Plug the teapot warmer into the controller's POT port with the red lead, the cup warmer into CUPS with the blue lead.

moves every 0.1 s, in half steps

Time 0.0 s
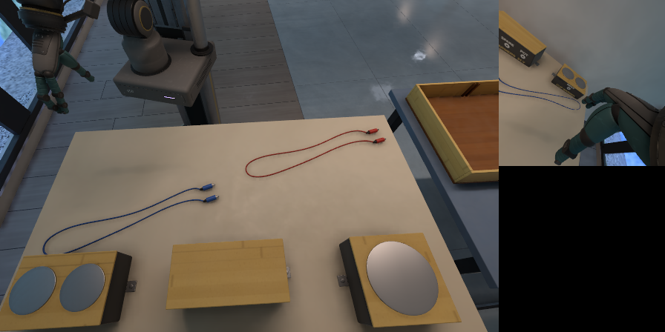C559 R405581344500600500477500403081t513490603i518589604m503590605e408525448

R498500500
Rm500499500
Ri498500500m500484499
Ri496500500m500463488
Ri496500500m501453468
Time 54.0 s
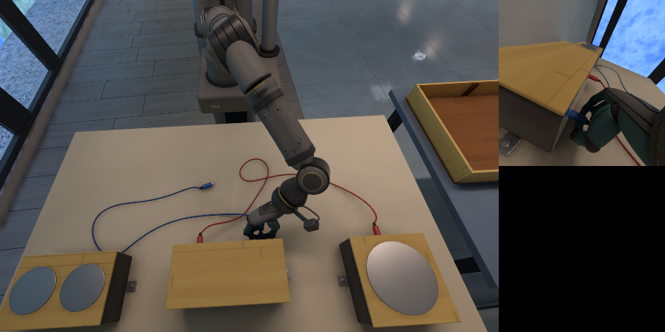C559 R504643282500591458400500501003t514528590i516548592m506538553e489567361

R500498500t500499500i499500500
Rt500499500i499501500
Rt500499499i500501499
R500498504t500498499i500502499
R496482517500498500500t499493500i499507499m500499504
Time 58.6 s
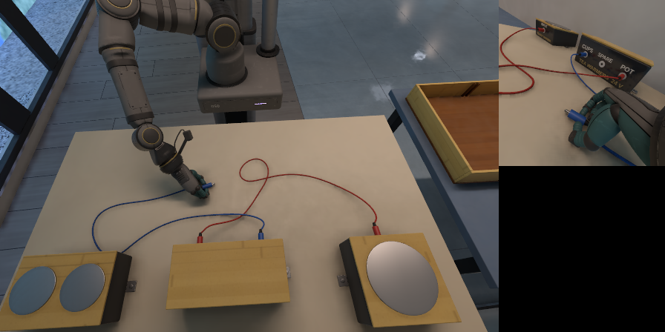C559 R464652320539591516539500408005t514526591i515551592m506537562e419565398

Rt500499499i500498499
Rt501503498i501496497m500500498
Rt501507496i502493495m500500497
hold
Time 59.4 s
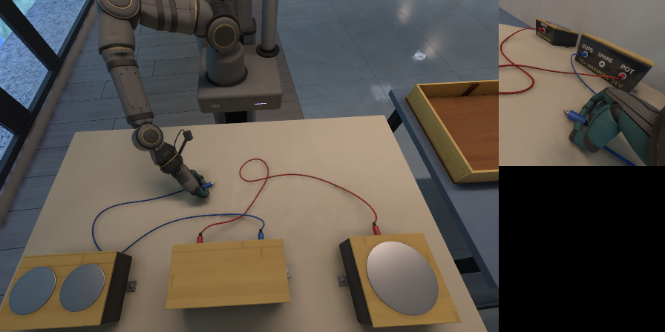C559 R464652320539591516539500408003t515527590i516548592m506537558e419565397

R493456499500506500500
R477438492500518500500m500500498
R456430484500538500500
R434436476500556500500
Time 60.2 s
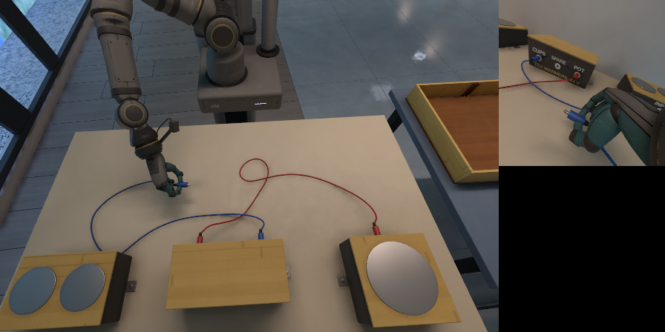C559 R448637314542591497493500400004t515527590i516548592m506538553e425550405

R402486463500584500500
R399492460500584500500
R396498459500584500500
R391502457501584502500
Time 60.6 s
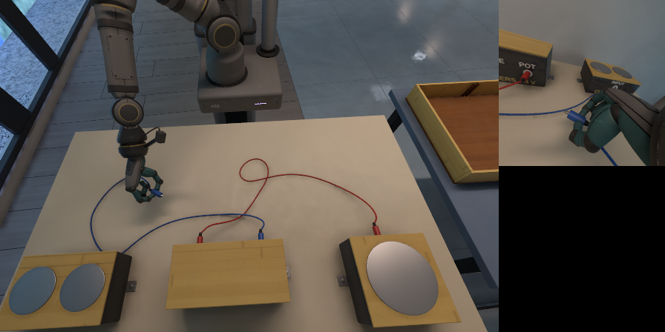C559 R433636307538590479450501413004t515527590i516548592m506538553e433544400

R386506455501586502500
R385510453499584503500
R387512452499580503500
R389516453500576504500
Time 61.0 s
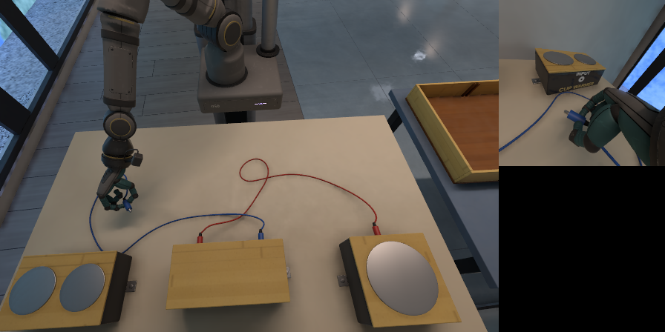C559 R414638300526590465417502444004t515527590i516548592m506538553e446543385

R394516449502574504500
R406514442500570504500
R426508431499560507500
R453504429499546507500
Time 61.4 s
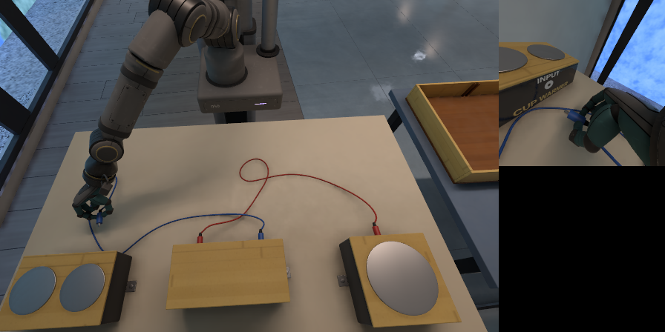C559 R398642293511591459402503480004t515527590i516548592m506538553e466558365

R477506440499530507500
R495510457500518504500
hold
hold
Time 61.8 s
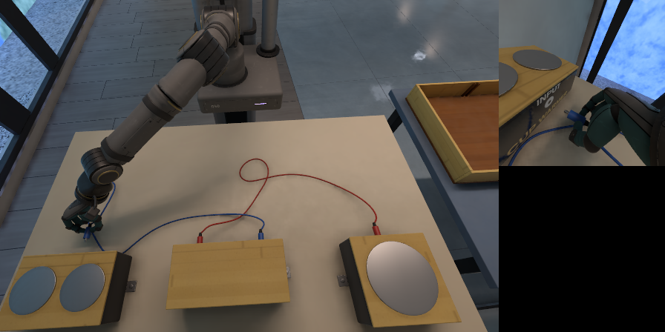C559 R395643285504590458400501493004t515527590i516548592m506538553e473573358

hold
R500500500501500502500
hold
hold
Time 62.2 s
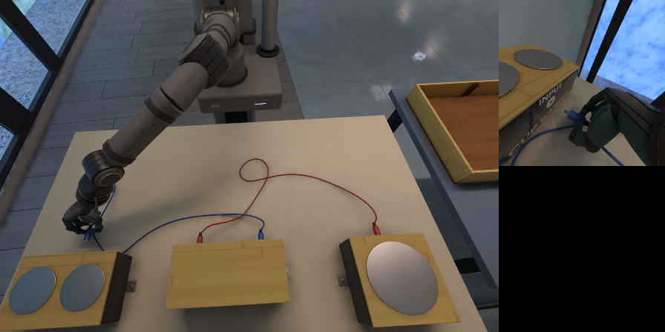C559 R395643284503591458400500494004t515527590i516548592m506538553e474574358

hold
R499498487502502499500
R500498474502506499500
R501498465
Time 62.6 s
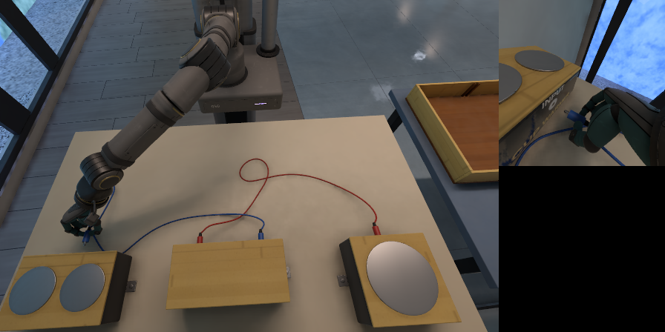C559 R395643282502591458400500495004t515527590i516548592m506538553e473576357

R501500465
R501500471
R502500478
R502500484
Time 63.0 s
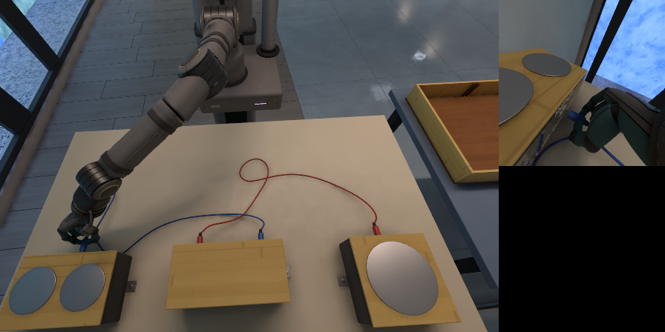C559 R395643278502591459400500496004t515527590i516548592m506538553e471581357

hold
R500498494
hold
hold
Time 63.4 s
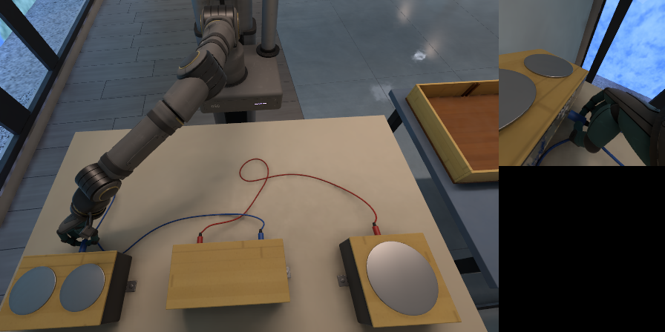C559 R395643277502591459400500496004t514527590i516548592m506538553e471582357

hold
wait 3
Rt502514493i503487491m500500501
R503500497t503521487i504481485
R504498494500502500500t504523486i505480484
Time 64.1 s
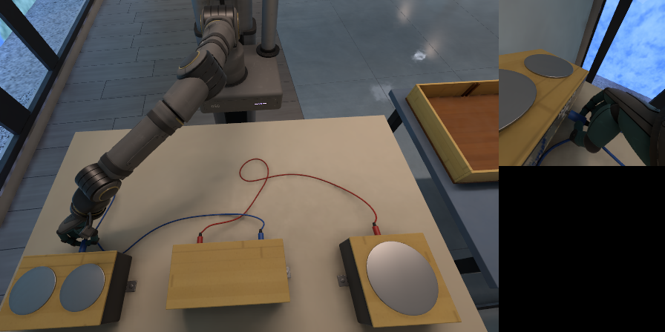C559 R395643277502591459400500496003t514527590i515548591m506538553e471582357

R506498489500504500500i505479484m500500499
R506498484498506501500t504523486
R508498482498506501500i505478483
R507498480
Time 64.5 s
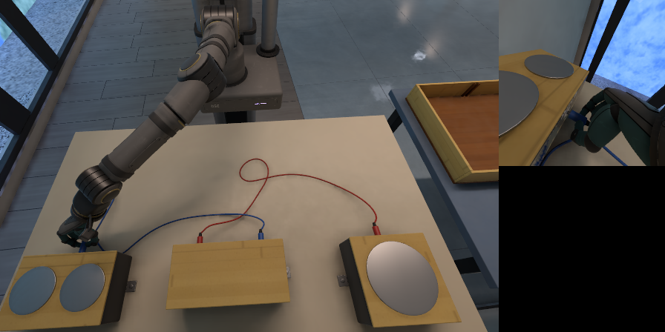C559 R395643276500591458400500499002t513528590i515548592m506538553e471584356

R509498479
R509500479
R509500479
R506500484500500500500
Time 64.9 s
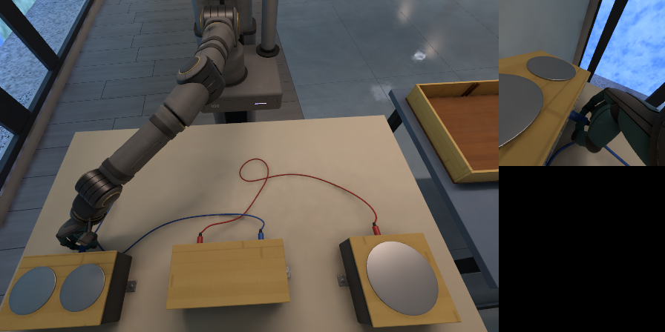C559 R395643274500591458400500501002t512529590i515548592m506538553e469586356

hold
hold
hold
hold
R504498494
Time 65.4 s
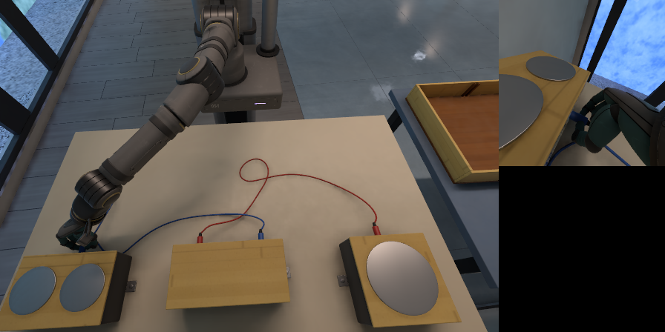C559 R395643274500591458400500501002t512529590i515548592m506538553e469586356

R501498502
R500500506
R500500506
R500500506
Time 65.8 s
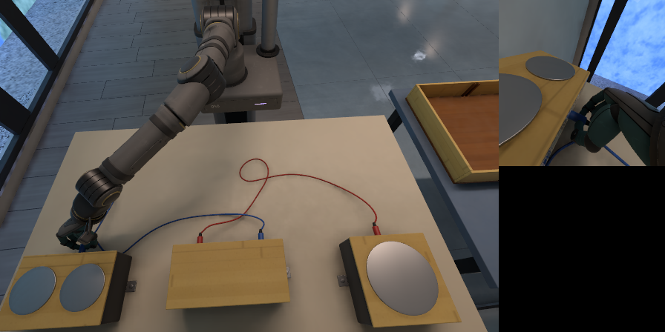C559 R395643275500591458400500501002t513528590i516548592m506538553e470585356

hold
hold
Rt505523485
hold
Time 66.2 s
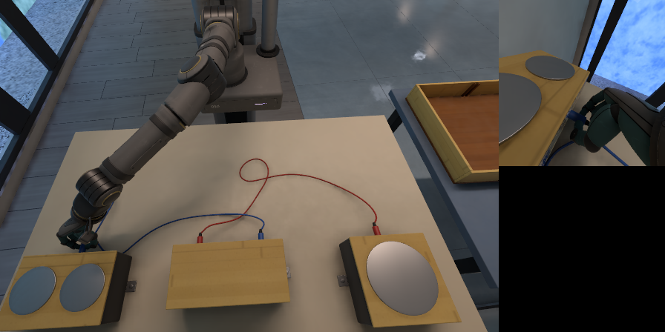C559 R395643275500591458400500501002t514528590i516548592m506538553e471584356

hold
R501498502t502513493i502487492
R500498500t499500500i500499500
Rt500499500i500501500
R499500498t500498500i500501500
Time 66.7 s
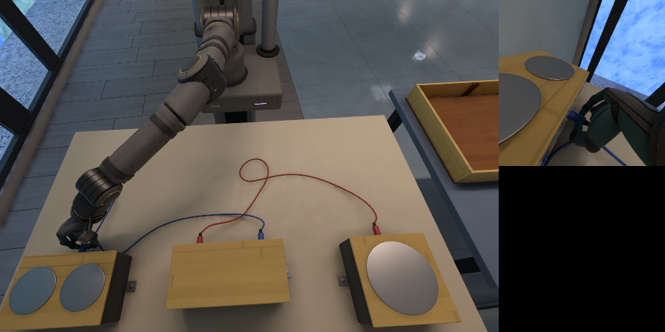C559 R395643275500591458400500501005t514526591i516550593m506538553e470584356

Rt500498499i500501499
R499498503t500498499i499502499
R499482513t500494500i499508499m500499504
R498464531i499507499m500500505
R496440554t500498500i499504500m500500505
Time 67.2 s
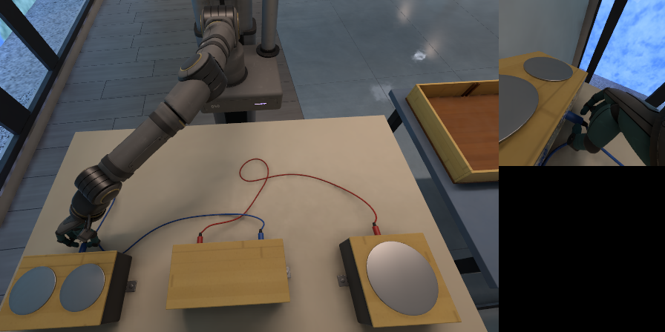C559 R395641277500591458400500501013t514521590i515556591m506537556e472582356

R495424576t500501500m500500505
R494412596m500499504
R495410606m500499504
R494420600
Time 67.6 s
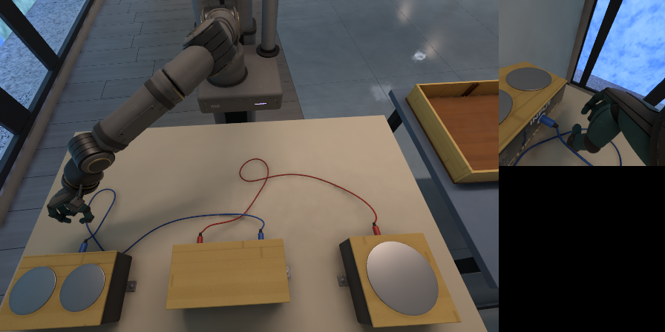C559 R394630287500590457400500500013t514522590i514557592m506537561e478566361

R496438584
R496462554
R499480529
hold
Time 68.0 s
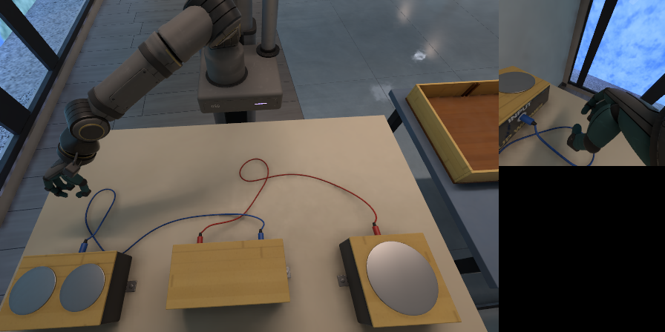C559 R394621300500590457400500500012t514522590i514557592m506536562e480555366

hold
hold
hold
hold
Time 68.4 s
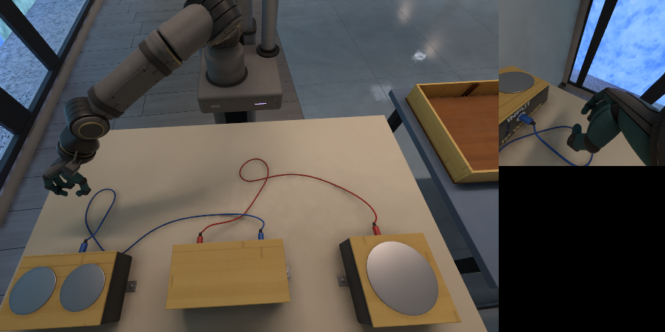C559 R394620300500591458400500500012t514522590i514557592m506536562e480555366

hold
hold
hold
hold
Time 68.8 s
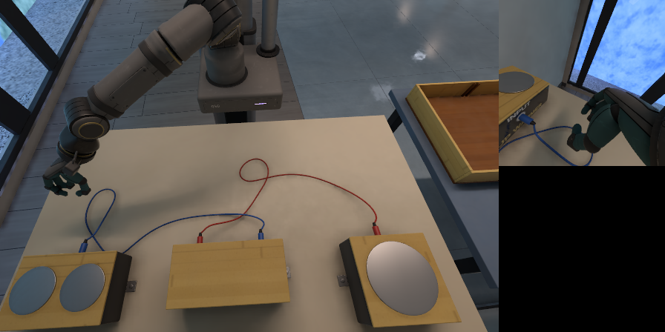C559 R394620300500591458400500501012t514522590i514557592m506536562e480555366

done
